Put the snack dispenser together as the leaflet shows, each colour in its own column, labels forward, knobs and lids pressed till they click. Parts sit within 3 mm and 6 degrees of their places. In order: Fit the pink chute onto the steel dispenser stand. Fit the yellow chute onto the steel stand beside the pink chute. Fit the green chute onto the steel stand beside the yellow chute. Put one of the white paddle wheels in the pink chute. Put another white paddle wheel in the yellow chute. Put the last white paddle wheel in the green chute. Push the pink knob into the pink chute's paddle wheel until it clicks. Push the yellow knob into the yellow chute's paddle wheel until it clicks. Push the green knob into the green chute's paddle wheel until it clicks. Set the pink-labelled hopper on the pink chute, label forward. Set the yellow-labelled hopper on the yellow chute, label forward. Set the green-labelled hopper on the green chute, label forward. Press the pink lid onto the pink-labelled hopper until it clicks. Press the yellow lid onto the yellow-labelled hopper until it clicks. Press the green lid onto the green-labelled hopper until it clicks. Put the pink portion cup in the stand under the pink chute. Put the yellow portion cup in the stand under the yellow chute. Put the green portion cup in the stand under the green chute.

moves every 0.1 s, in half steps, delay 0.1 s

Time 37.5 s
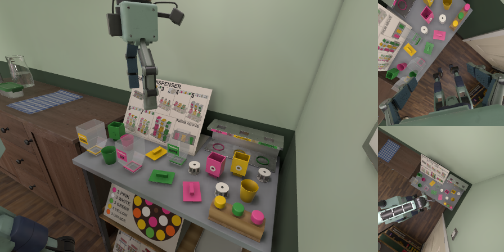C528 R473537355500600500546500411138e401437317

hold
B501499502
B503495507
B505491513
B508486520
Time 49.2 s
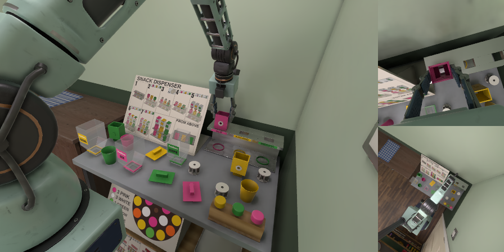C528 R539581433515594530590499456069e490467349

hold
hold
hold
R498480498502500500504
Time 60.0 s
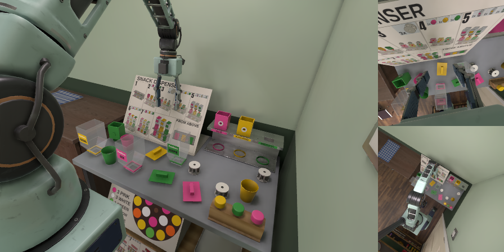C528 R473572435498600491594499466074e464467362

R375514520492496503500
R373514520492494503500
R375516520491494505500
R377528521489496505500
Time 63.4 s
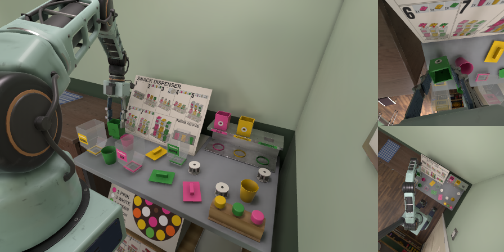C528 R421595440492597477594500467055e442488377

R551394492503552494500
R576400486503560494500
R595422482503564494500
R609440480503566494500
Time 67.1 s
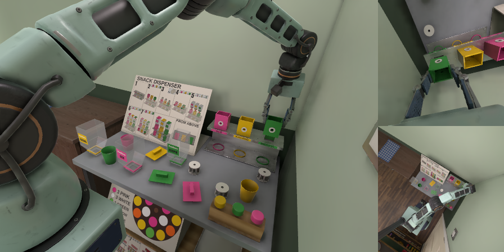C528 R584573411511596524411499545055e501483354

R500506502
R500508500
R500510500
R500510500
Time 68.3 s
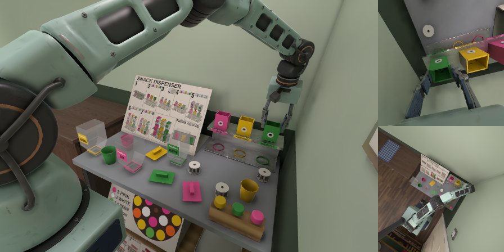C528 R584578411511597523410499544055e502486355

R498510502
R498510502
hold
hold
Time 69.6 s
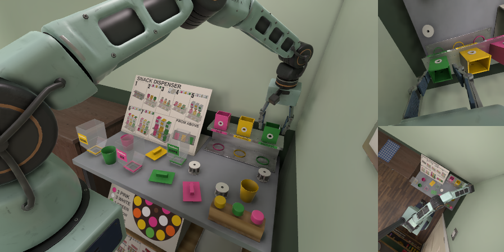C528 R584580411511597523410499544070e502487356

hold
R498476500
R490452497500496502500
R467438488500476502500
R442444482500454500500
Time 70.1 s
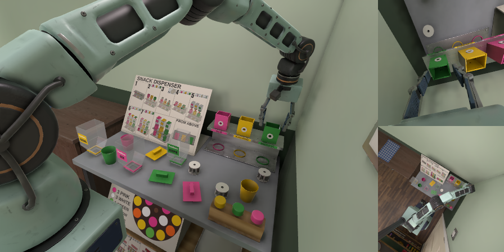C528 R582573410509597523409499541070e500481353

R410472476502442500500
R388502472500438500500
R381522469498438502500
R381526469498440502500
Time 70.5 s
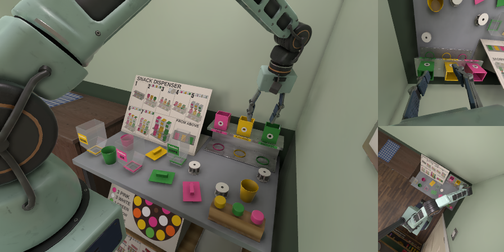C528 R559570404498596526400500493070e491465346

R381530467500440502500
R381530467500438502500
R383534467498438502500
R387542469498440502500
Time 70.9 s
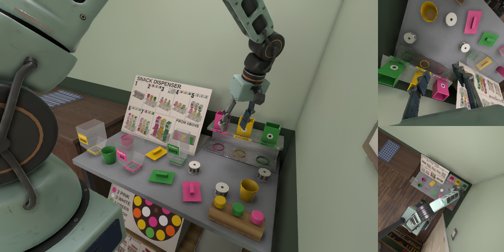C528 R536575398488596524411501455070e485456340

R400562473498440502500
R420584477498442502500
R445600486500448502500
R465600492500458502500
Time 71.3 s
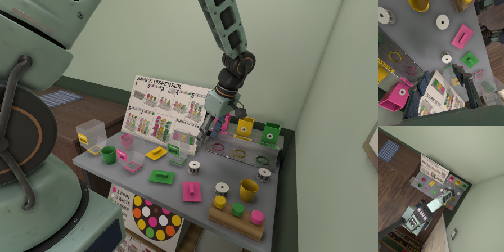C528 R516590392480597516439500421070e488460343

R482580496500470500500
R492554499500482500500
R498526500500492500500
R500508500
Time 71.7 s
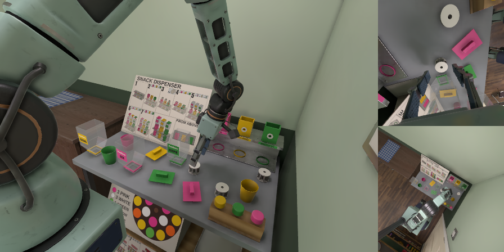C528 R513606391476596511455500410070e493467348

hold
hold
R500512498500500500490
R498526498502500500500
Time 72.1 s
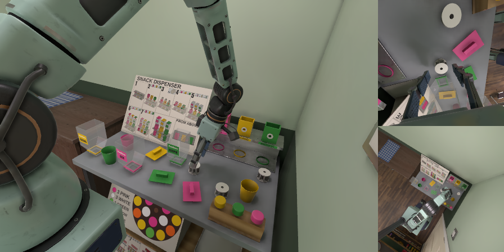C528 R513607391476597512456500410070e494468348

R496542500
R496548500
R498538500
R498520500
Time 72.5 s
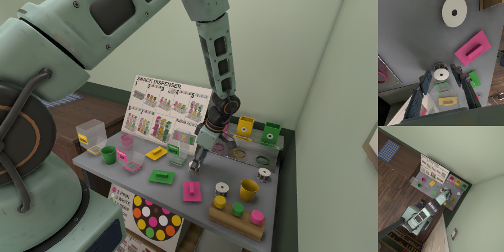C528 R512616391476596512456500410060e498474350

R500508502
R500502502
hold
hold
R500500500500500500460
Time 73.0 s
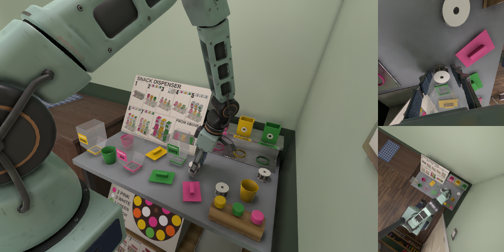C528 R512617391476596513456501410060e498474350

R500500500500500500460
R500500500500500500460
R500500498500500500460
R500500500500500500490
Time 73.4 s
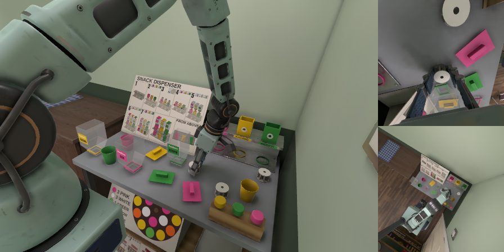C528 R512617391476596513456501410042e498474350

R500500500500500500490
R500486500500498498490
R500460500503496494500
R502430502506488483500
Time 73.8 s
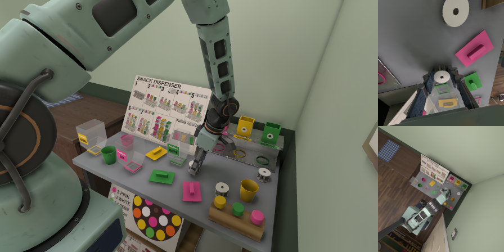C528 R512611391480597514458504409042e496471349

R506404505510476467500
R509392511513468455500
R512388517516464449500
R517398526516462449500
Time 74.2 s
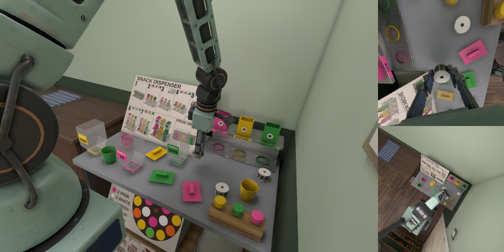C528 R514591393505597522481522404042e478452339

R525412533514462449500
R531428546514462447500
R534446556516462447500
R539456563518462448500
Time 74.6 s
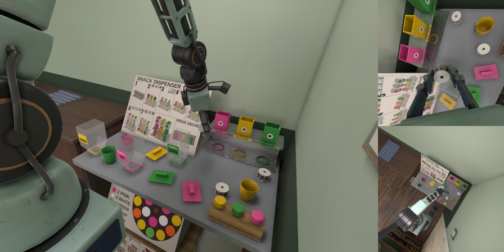C528 R520575403532587539520534408042e464445334

R541460565518462448500
R543462565516462447500
R543462565516462447500
R541466565518462448500
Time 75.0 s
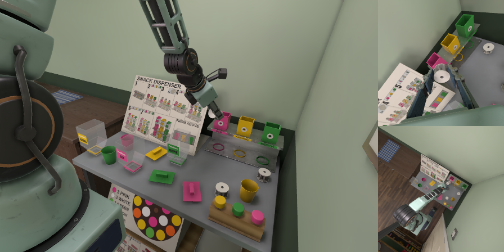C528 R530565419548561563561528426042e463448340

R539472563518462446500
R536486556518462448500
R527506545517466452500e538570573
R519524528514472461500e539578571
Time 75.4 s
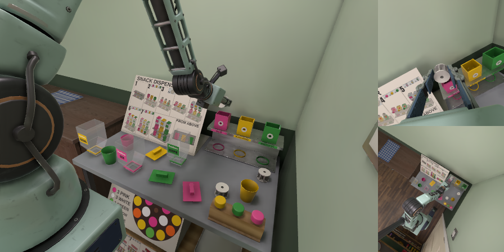C528 R536563429547537580583511446042e470459353

R510532515509478471500
R506526505506488483500
R502514500503496492500
hold
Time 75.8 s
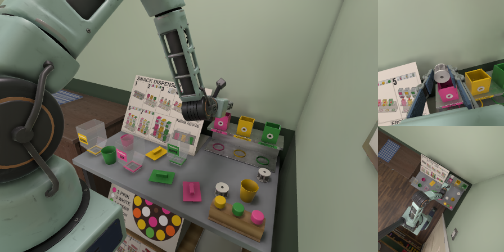C528 R537568431543525587590501456042e475470361

hold
hold
R502504500
R502506498
R502508498500498502500
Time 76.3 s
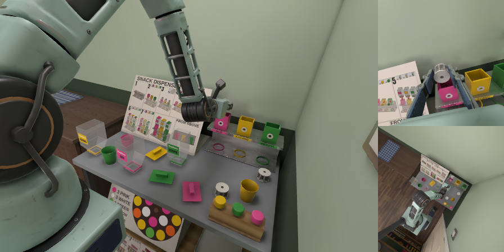C528 R537569431543526587589501455042e475470361

R502510496
R502510496
R500510498
R500510500500500502500
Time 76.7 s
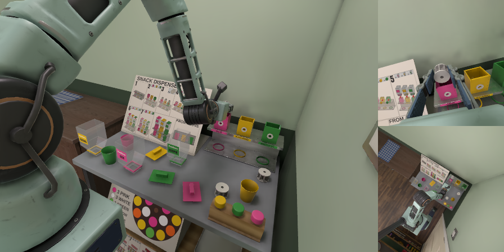C528 R538571431542526587590502456042e477472362

R500510500
R500510500
R500508500
R500508500
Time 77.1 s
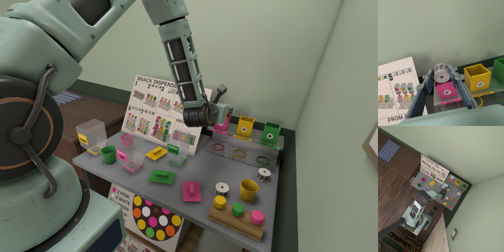C528 R538573431542527587590502456042e477473363

R500510500
R500510500
R500510500
R500508498
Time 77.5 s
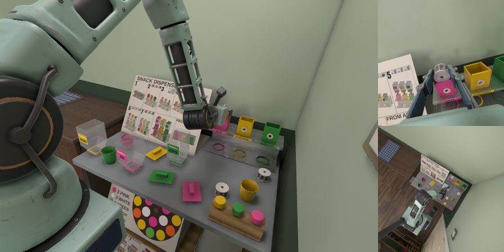C528 R538575431542526587590502456042e478475364

hold
hold
hold
R500500500500500500516
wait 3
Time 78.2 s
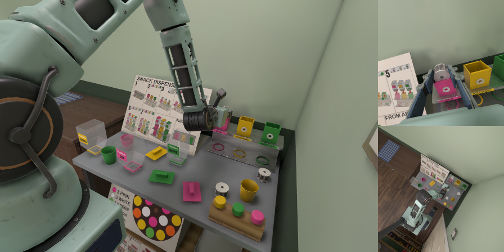C528 R538576431542526587590502456042e478475364

hold
hold
hold
hold
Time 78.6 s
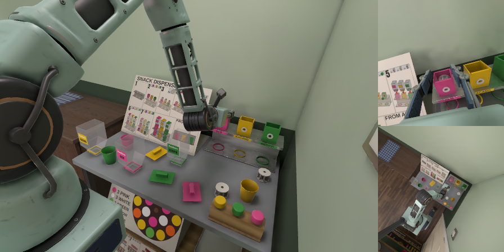C528 R538576431542526587590502456058e478475364

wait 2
R495476487
R491458473496504502503
R494466445479514510503
R496494423464526520500
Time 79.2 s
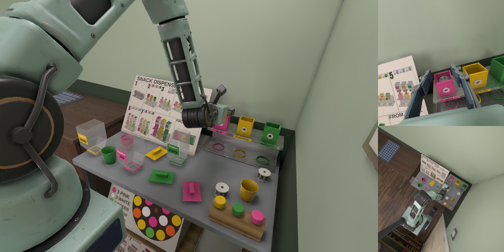C528 R537570426544530585589502454061e474465358

R496522405455534527500
R495544397448536531500
R493554395450532537500
R491554396453528543500
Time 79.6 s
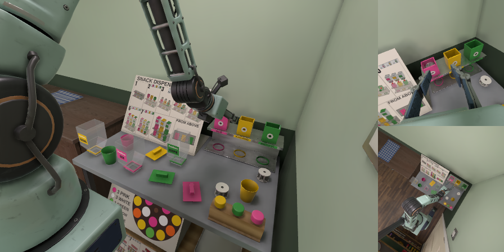C528 R536576406551564558576499435061e466452345

R493554395453526547500
R495552397455524547500
R496550405463520546500
R495548415469514547500e598518452
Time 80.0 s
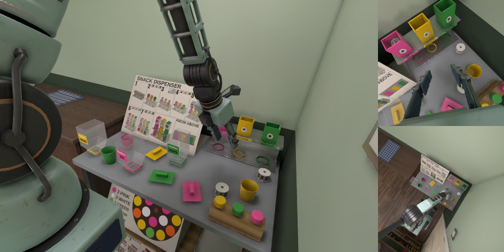C528 R535587384533592523563497422061e479450334

R492558425475510546500
R491574435479510542500
R496576449485508530500
R497562473490504515500
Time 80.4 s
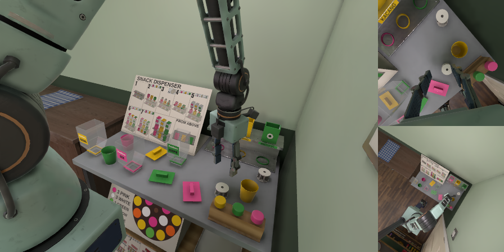C528 R534600368504600504556501417061e498459331

R497538490
R498516498
hold
R502498500500500500500
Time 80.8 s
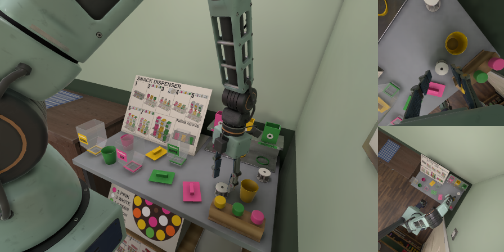C528 R533607366500600501555501417061e501463333

hold
hold
R502508502
R506518503500500502500
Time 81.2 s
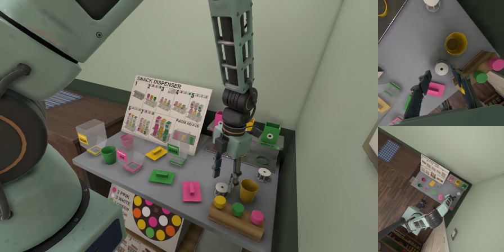C528 R534607366500600501555501417061e501463334

R506534501
R504546500
R502542500
R502526500502500500500
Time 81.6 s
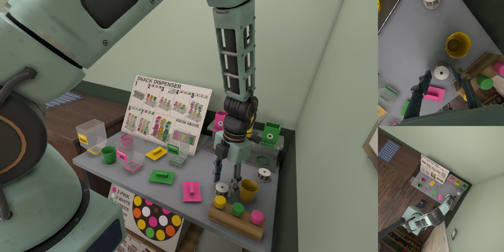C528 R535615366498600501555501417061e505469336

R500512500
R500504500
hold
hold
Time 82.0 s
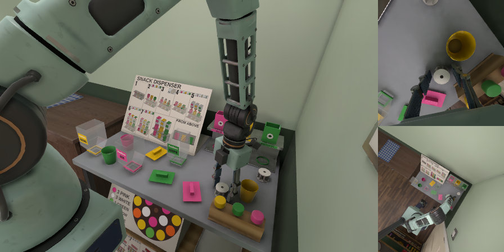C528 R535617366498600501555502417061e506471336

R500500500500500500460
R500500500500500500460
R500500500500500500460
R500500500500500500460
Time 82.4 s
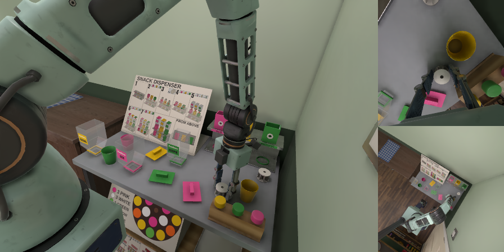C528 R535617366498600501555502417042e506471336

R500500500500500500490
R500500500500500500490
R500500500500500500490
R500486500
R500462500502498496500
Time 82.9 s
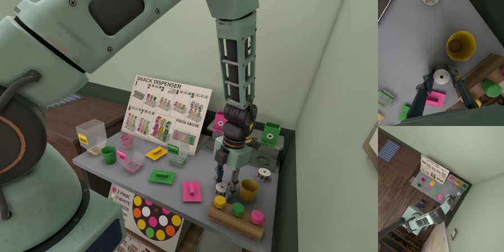C528 R535617366498600501555502417042e506470336

R503434508513496487500
R512412521526492479500
R520406536536490470500
R528412555540488464500
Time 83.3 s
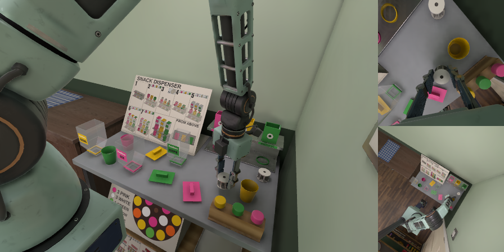C528 R537602369510598515559506420042e498456325

R537424570542486462500
R543434581545484461500
R545440585547484461500
R543442585547486461500
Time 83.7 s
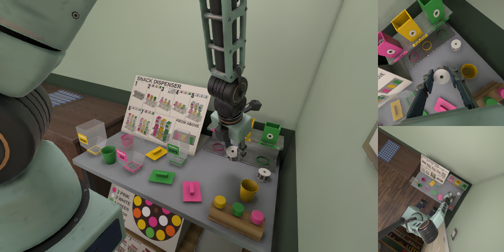C528 R545584387535579550572512431042e498453316

R543440587547486459500
R541442587547484459500
R541446585547484459500
R541450583545484461500
